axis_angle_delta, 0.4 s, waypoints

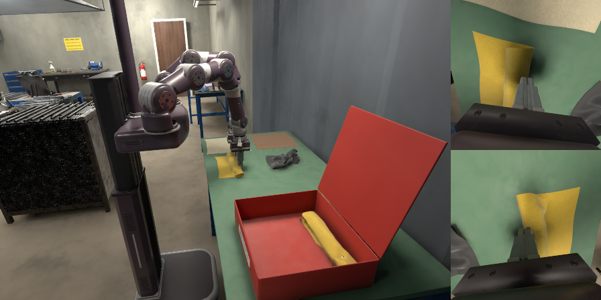R 392 75 44, -1 -1 -100, -100 0 1, 2. L 393 194 45, -1 0 -100, 100 0 -1, 2. Base. Camera 187 -1088 631, 10 91 -40, 99 -13 -4

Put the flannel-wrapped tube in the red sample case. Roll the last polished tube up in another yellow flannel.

right position: -0.9 -0.1 -0.4; rotation: 0.59 -0.80 -0.09 0.1; gripper: 0.6
left position: -0.9 0.0 -0.3; rotation: 0.01 -1.00 -0.03 0.1; gripper: 0.6
